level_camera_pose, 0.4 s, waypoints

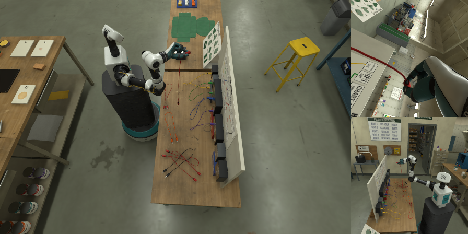R 26 834 880, 98 18 -2, 4 -10 99, 3, tips 15 35 124, 16 60 125, 7 45 62, -10 43 56, -22 42 51. Base. Camera 1562, -4 88 47, 100 5 0
R507708470598518498504490599003t500500500i500500500m500500500r500500500l500500500 B500500500

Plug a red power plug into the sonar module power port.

R506708470598518498504490599000t503532485i507467482r500500501 B489426528
